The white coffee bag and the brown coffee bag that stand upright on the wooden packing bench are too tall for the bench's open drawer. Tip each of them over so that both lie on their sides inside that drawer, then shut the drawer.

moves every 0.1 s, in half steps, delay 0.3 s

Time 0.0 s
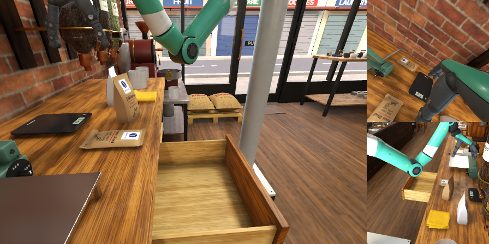C526 R423506390500600500400500492119t521486652i530630654m506630655

hold
R512508504504496502500
R532520508508490508500
R546528510514484512500
R552532512518480514500
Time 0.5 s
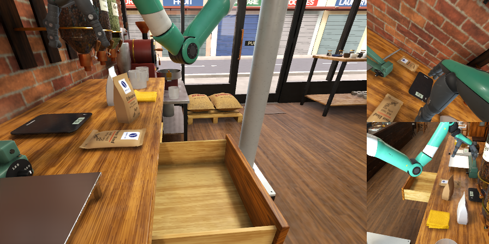C526 R424507390500600501400500491119t521486652i530630654m506630655

R552532512520476516500
R550528512520476516500
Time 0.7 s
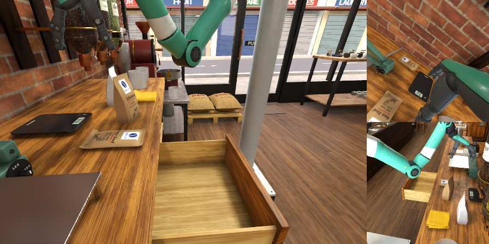C526 R429510391495600506401496485119t521486652i530630654m506630655

R548526510520476516500
R546526510520476518500
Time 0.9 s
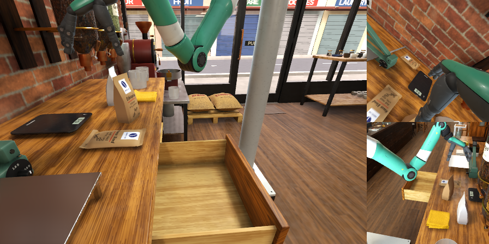C526 R436514393485598514404490473119t521486652i530630654m506630655

R544526510520478518500
R542524510522478516500
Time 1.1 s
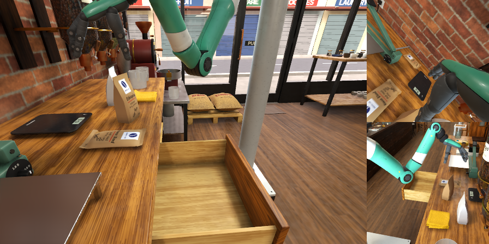C526 R441517395477595520408486463119t521486652i530630654m506630655

R540524510522476516500
R538524510520476518500
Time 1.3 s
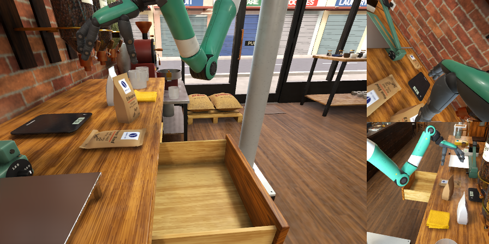C526 R444519396471593523412483457119t521486652i530630654m506630655

R536526510520478518500
R536526510520478518500
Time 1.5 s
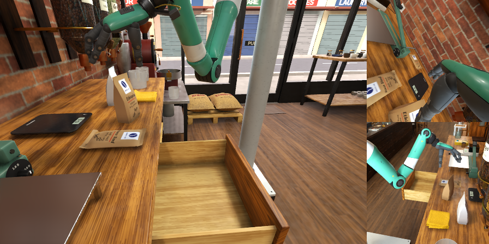C526 R448521397463588528417482447119t521486652i530630654m506630655

R534528512520478518500
R534530514520478518500
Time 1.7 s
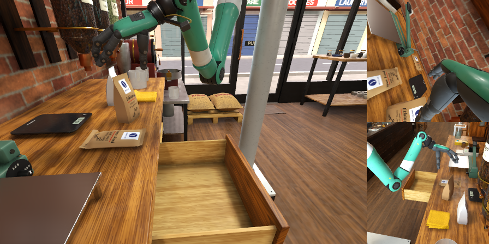C526 R452524398454583531424480439119t521486652i530630654m506630655

R532530512520476518500
R530532514520476518500
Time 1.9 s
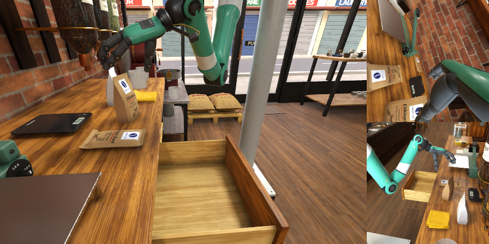C526 R455526399445577533431480431119t521486652i530630654m506630655

R526534516520478518500
R524538516520478518500
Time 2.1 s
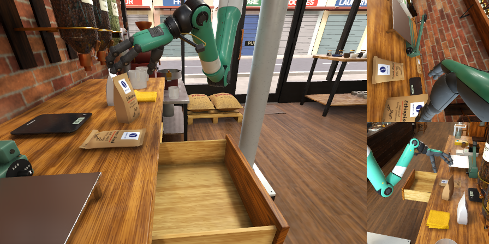C526 R459529401437570533439481423119t521486652i530630654m506630655

R522540518520478518500
R518542520520478518500
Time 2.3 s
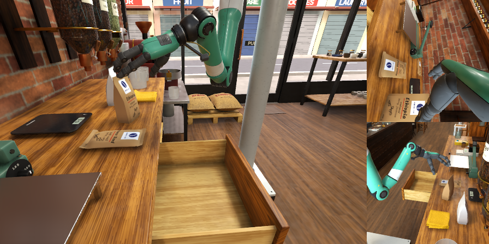C526 R461533402429563532447483417119t521486652i530630654m506630655

R514546520520478518500
R510550522520478518500
